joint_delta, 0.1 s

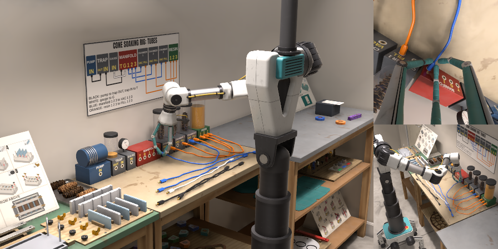R joints 61 31 -76 86 58 -79 -44, 673 -144 889, 18 3 -98, -13 99 0, 13, tips 0 -15 200, 11 7 199, -8 6 198. Torso joints 477. Base. Camera -891 1451 1634, 64 -72 -26, -75 -66 0

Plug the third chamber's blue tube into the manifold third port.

R500499500498500501499509t500499500i503501500m491503502 B500500500
